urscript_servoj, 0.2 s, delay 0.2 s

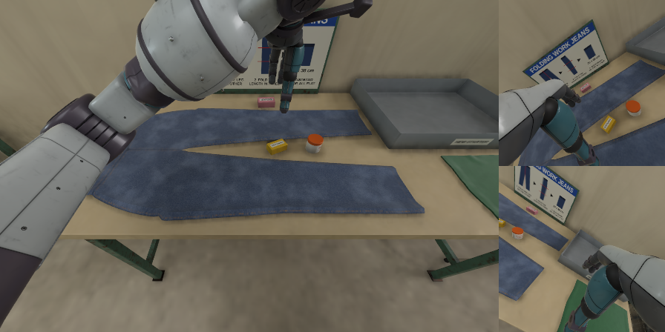R joints 39 146 -44 111 1 25 126, 515 -651 1099, 0 0 -100, 100 0 0, 119, tips 21 -14 152, 30 130 154, 6 130 155. L joints 107 16 -57 111 44 -115 69, 697 -82 1078, 0 0 -100, -100 0 0, 119, tips 22 14 152, 30 -130 154, 6 -130 154. Torso joints 365. Base. Head 0 49. Camera 235 0 1312, 66 0 -75, 0 -100 0
servoj([0.6762, 2.5568, -0.7701, 1.9432, 0.0237, 0.4325, 2.1910]) # right
rq_move(0) # right
set_thumb([0.021, -0.014, 0.152]) # right
set_index([0.030, 0.130, 0.154]) # right
set_middle([0.006, 0.130, 0.155]) # right
servoj([1.8745, 0.2782, -0.9905, 1.9363, 0.7755, -2.0059, 1.2064]) # left
rq_move(0) # left
set_thumb([0.022, 0.014, 0.152]) # left
set_index([0.030, -0.130, 0.154]) # left
set_middle([0.006, -0.130, 0.154]) # left
set_torso([0.365])
set_base([0.000, 0.000, 0.0000])
set_head([-0.0046, 0.8503])

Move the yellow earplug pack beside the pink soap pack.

servoj([0.6751, 2.5562, -0.7697, 1.9430, 0.0236, 0.4319, 2.1911]) # right
servoj([1.8786, 0.2817, -1.0111, 1.9258, 0.7735, -1.9931, 1.2323]) # left
set_thumb([0.022, 0.010, 0.152]) # left
set_index([0.030, -0.128, 0.154]) # left
set_middle([0.006, -0.129, 0.154]) # left
set_head([0.0000, 0.8489])
